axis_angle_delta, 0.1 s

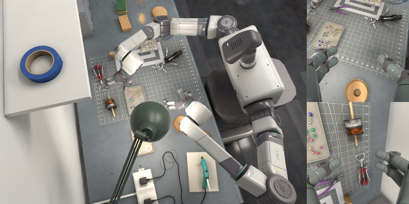R 778 -115 141, 49 1 -87, 87 0 49, 60, tips 0 -39 137, 12 38 139, -12 39 139. L 500 40 210, 18 -64 -75, -96 -27 0, 76, tips 0 47 146, 12 -45 147, -12 -46 147. Camera 699 396 1222, -8 -33 -94, -97 23 1

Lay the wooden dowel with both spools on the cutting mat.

done
